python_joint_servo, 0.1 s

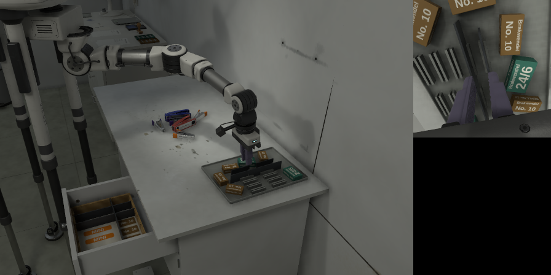R joints -7 92 100 58 89 82 98, 876 -227 216, 8 6 -99, -51 86 1, 18. Torso joints 606. Base. Camera 843 -1331 942, -8 86 -50, 100 9 0
arm.servo_j([-0.127, 1.604, 1.752, 1.016, 1.553, 1.431, 1.715])
arm.gripper.move(0.018)
torso.move(0.606)
base.move(0.000, 0.000, 0.000)

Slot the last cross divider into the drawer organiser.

arm.servo_j([-0.005, 1.551, 1.721, 0.691, 1.494, 1.465, 1.924])
